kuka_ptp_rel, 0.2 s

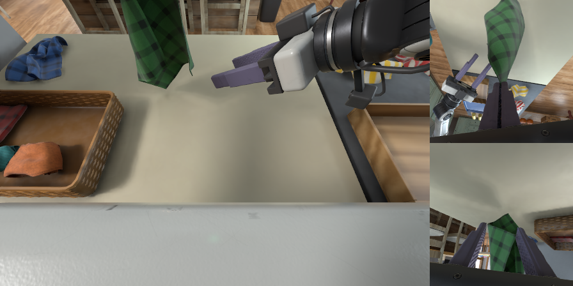R joints 134 50 -121 137 -109 31 54, 424 -29 926, 50 62 -61, -77 63 1, 56. L joints 130 33 -103 60 149 -94 144, 503 119 1117, -1 -62 -78, 95 23 -20, 2. Torso joints 193. Base. Head 0 60. Camera 137 0 1145, 50 0 -87, 0 -100 0

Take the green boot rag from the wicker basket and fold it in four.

R: PTP_REL {A1 -0.85, A2 -2.98, A3 2.74, A4 0.94, A5 -4.31, A6 5.01, A7 9.59}
L: PTP_REL {A1 0.21, A2 -0.12, A3 -0.31, A4 0.12, A5 -0.55, A6 1.18, A7 1.67}
L: GRIP(0.0)
